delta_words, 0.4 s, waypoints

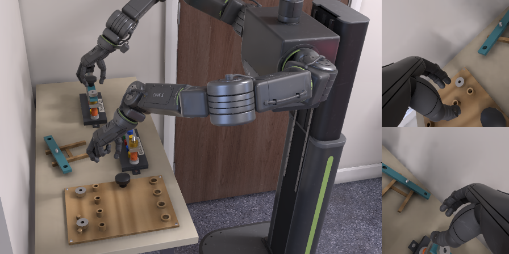R -280 674 1324, 0 100 0, -93 0 -36, 35, tips 13 16 105, 19 63 105, 5 63 105, -8 34 55, -18 33 50. L -194 735 1009, 0 100 0, 97 0 24, 38, tips 12 -14 104, 20 -64 106, 6 -65 105, -8 -34 54, -19 -33 48. Base. Camera 856, 2 53 85, 100 -4 0

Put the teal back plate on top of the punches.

R left 49 down 45 near 82 ccw 5t500500500m500500500l500500500 L left 42 down 56 near 140 ccw 7 close 1t500500500i500500500m500501500r500500501l501500501 B500500500
